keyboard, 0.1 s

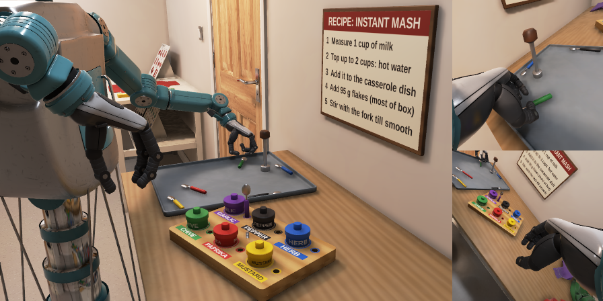R -157 227 586, 0 100 -1, 85 1 53, 28, tips 15 26 125, 24 68 125, 6 69 125. L 34 501 1467, -10 90 -43, -97 0 22, 9, tips 18 -30 107, 18 -64 108, 6 -43 74. Base. Camera 530, -1 31 95, 100 5 0

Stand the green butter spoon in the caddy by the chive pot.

R> x1 L> x1
